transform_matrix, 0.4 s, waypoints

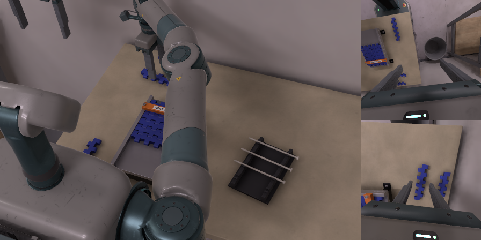R 732 126 54, 0 0 -100, 99 -11 0, 58. L 548 359 311, 0 0 -100, 0 100 0, 128. Base. Camera -318 -479 1215, 57 30 -76, 38 -92 -8
right matrix: 0.113 0.994 -0.004 0.732 0.994 -0.113 -0.001 0.126 -0.001 -0.004 -1.000 0.054; gripper: 0.058
left matrix: -1.000 -0.001 -0.001 0.548 -0.001 1.000 -0.001 0.359 0.001 -0.001 -1.000 0.311; gripper: 0.128
base: 0.000 0.000 0.000

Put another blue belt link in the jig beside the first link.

right matrix: 0.104 0.995 -0.001 0.733 0.995 -0.104 -0.003 0.128 -0.003 0.000 -1.000 0.030
left matrix: -1.000 -0.001 0.000 0.548 -0.001 1.000 -0.001 0.359 0.000 -0.001 -1.000 0.310
